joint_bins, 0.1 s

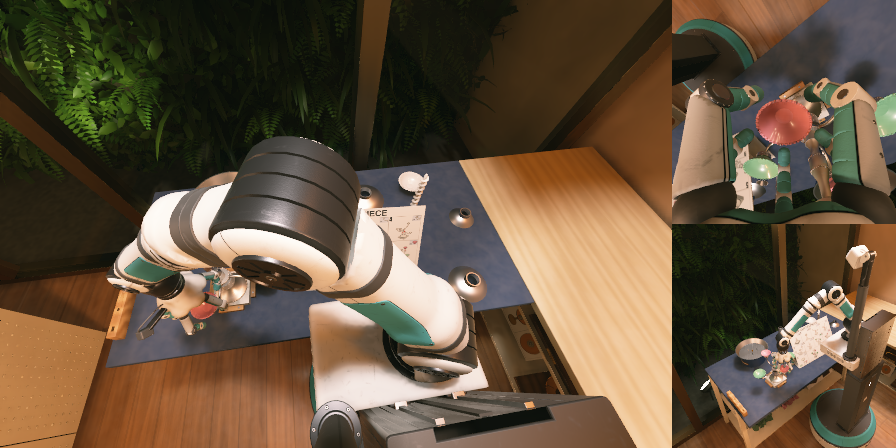R joints -71 29 105 -1 46 70, 232 493 214, 1 -2 -100, 100 3 1, 84, tips 0 -50 146, 48 -16 147, 30 41 147, -29 40 146, -47 -15 146. Torso joints 745. Base. Camera 9 181 896, 52 -8 -85, -14 -99 0

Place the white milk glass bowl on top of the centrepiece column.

130 121 128 128 136 126 150 128 125 129 130 127 128 130 130 128 126 130 129 125 127 129 128 128 128 128
